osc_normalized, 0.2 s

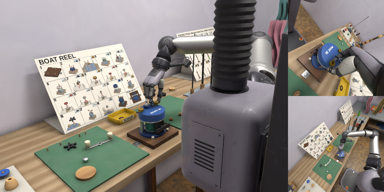R 400 -163 110, 0 -1 -100, -8 100 -1, 13, tips 12 21 105, 13 57 106, 5 37 62, -8 33 55. Base. Camera -158 409 429, 69 -64 -35, -69 -72 -5

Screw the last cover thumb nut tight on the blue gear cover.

[-0.005, 0.006, 0.002, 0.003, 0.008, 0.614, 0.68, 0.000, 0.000, 0.000, 0.000, 0.000, 0.000, 0.000, 0.000, 0.000, 0.000, 0.000, 0.000, 0.000, 0.000, 0.000]
